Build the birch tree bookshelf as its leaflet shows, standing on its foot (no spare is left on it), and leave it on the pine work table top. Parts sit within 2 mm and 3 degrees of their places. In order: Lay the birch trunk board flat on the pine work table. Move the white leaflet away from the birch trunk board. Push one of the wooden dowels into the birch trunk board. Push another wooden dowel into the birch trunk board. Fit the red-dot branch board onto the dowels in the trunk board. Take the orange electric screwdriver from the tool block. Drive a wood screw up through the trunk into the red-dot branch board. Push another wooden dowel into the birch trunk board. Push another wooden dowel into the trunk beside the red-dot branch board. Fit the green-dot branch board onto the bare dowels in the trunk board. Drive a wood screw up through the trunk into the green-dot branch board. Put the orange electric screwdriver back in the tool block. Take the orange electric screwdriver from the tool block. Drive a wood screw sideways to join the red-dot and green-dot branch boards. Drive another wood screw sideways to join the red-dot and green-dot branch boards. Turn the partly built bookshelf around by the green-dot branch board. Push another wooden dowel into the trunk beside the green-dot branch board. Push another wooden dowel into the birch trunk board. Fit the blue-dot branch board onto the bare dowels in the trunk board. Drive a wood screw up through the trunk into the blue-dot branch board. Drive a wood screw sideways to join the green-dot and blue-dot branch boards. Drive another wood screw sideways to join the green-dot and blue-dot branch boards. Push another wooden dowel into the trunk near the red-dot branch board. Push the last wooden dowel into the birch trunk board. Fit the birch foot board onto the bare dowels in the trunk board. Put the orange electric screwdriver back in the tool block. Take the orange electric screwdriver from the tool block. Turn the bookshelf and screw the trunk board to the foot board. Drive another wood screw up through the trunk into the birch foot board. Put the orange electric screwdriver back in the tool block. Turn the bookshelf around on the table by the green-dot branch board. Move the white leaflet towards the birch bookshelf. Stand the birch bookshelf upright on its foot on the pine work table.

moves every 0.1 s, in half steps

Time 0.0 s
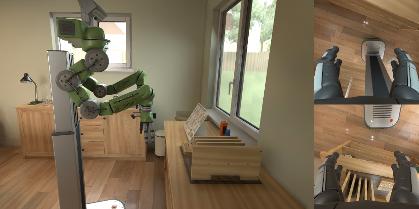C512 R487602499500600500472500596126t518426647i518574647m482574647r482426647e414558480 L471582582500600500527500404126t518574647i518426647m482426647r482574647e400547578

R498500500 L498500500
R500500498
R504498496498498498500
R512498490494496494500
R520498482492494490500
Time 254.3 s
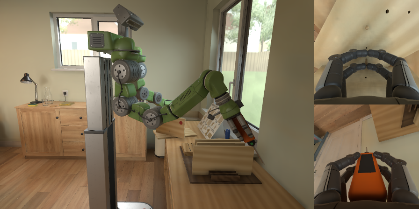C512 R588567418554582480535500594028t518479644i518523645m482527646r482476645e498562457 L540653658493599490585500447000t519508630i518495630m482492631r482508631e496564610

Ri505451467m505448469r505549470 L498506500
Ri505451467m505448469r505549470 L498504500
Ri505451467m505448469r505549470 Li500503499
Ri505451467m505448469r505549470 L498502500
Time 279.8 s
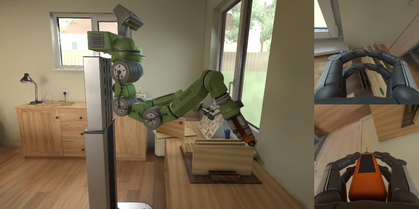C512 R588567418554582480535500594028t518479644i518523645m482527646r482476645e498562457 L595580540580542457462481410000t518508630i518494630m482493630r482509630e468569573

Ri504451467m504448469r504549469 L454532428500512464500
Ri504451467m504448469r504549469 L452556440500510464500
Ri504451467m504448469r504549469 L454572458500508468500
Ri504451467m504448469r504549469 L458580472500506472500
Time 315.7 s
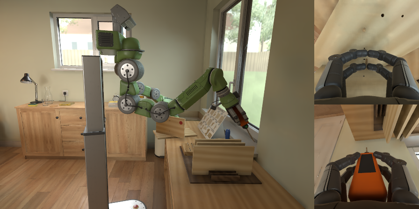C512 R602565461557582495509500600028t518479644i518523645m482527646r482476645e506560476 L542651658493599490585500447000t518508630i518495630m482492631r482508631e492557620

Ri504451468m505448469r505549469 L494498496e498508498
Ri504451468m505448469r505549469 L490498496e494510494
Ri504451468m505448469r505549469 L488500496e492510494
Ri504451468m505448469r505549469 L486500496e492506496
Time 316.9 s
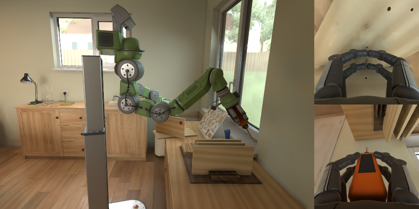C512 R602565461557582495509500600028t518479644i518523645m482527646r482476645e505560476 L540653657493599490585500447000t518508630i518495630m482492631r482508631e489560618

Ri504451468m505448469r505549469 L498500500
Ri504451468m505448469r505549469
Ri504451468m505448469r505549469
Ri504451468m505448469r505549469
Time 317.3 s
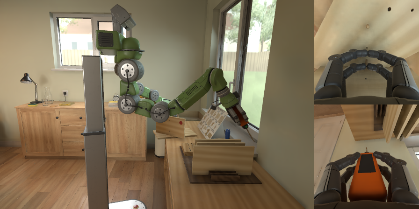C512 R602565461557582495509500600028t518479644i518523645m482527646r482476645e506560476 L540654657493599490585500447000t518508630i518495630m482492631r482508631e489560618

Ri504451468m505448469r505549469
Ri504451468m505448469r505549469
Ri504451468m505448469r505549469
Ri504451468m505448469r505549469
Ri504451468m505448469r505549469 L498500498
Ri504451468m505448469r505549469
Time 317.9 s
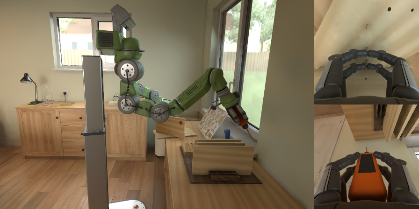C512 R602565461557582495509500600028t518479644i518523645m482527646r482476645e506560476 L540654657493599490585500447000t518508630i518495630m482492631r482508631e489560618

Ri504451468m505448469r505549469 Li500501499m500503498r500497498
Ri504451468m505448469r505549469 Lt500503501i500496500m500499499r500501499
Ri504451468m505448469r505549469 Lt500506501i500492501m500495500r500505500
Ri504451468m505448469r505549469 Li500492501m500494500r500506500
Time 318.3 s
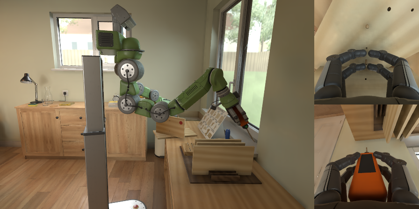C512 R602565461557582495509500600028t518479644i518523645m482527646r482476645e506560476 L540654657493599490585500447003t518510630i518492630m482491630r482509630e489560618

Ri504451468m505448469r505549469
Ri504451468m505448469r505549469 Li500497500
Ri504451468m505448469r505549469
Ri504451468m505448469r505549469
Ri504451468m505448469r505549469 L496496498
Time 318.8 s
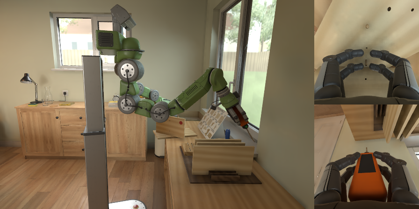C512 R602565461557582495509500600028t518479644i518523645m482527646r482476645e506560476 L540654657493599490585500447012t518514631i518486631m482486631r482514631e489560618

Ri505451468m505448469r505549469 L494492496
Ri505451468m505448469r505549469 L494488496
Ri505451468m505448469r505549469 L494488496
Ri505451468m505448469r505549469 L496490496
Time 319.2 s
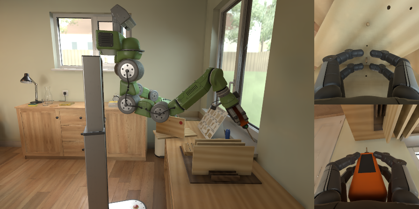C512 R602565461557582495509500600028t518479644i518523645m482527646r482476645e506560476 L539652657494599490585500447012t518514631i518486631m482486631r482514631e488561617

Ri505451468m505448469r505549469 L496494496
Ri505451468m505448469r505549469
Ri505451468m505448469r505549469 L498496498
Ri505451468m505448469r505549469 Lt500499500i500501500m500501500r500499500
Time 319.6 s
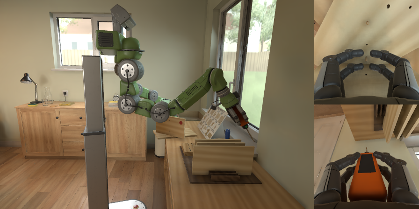C512 R602565461557582495509500600028t518479644i518523645m482527646r482476645e506560476 L539652656493599490585500447012t518514631i518486631m482486631r482514631e488561617

Ri505451468m505448469r505549469 Lt500494500i500505500m500505500r500495500
Ri505451468m505448469r505549469
Ri505451468m505448469r505549469 Li500505500m500505500r500495500
Ri505451468m505448469r505549469 Lt500497500i500505500m500505500r500495500
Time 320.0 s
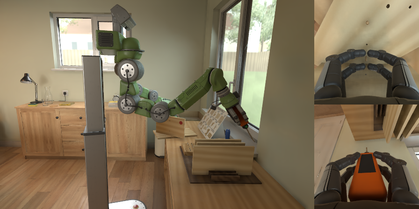C512 R602565461557582495509500600028t518479644i518523645m482527646r482476645e506560476 L539652656493599490585500447002t518508631i518491631m482491631r482509631e488561617

Ri505451468m505448469r505549469 Lt500497500i500505500m500505500r500495500
Ri505451468m505448469r505549469 Lt500496500m500505500r500495500
Ri505451468m505448469r505549469 L496500500t500499499i500504498m500504498r500496498
Ri505451468m505448469r505549469 L496506500t500498498i500505497m500505497r500495497
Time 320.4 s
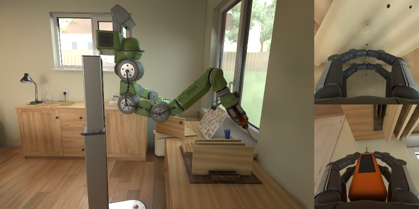C512 R602565461557582495509500600028t518479644i518523645m482527646r482476645e506560476 L539652656493599490585500447000t518507631i518493631m482494631r482506631e488561617

Ri505451468m505448469r505549469 L498510500
Ri505451468m505448469r505549469 L498512498m500504498
Ri505451468m505448469r505549469 L498510498r500496498
Ri505451468m505448469r505549469 L496510498
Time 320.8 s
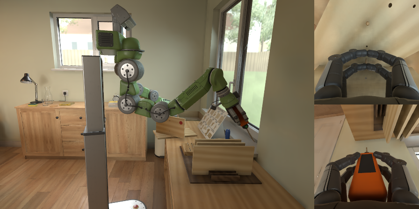C512 R602565461557582495509500600028t518479644i518523645m482527646r482476645e506560476 L539654656493599490585500447000t518507630i518494631m482494630r482506630e489561617

Ri505451468m505448469r505549469 L496510498
Ri505451468m505448469r505549469 L496514498m500503499r500497499
Ri505451468m505448469r505549469 L496516498
Ri505451468m505448469r505549469 L496516498i500503498
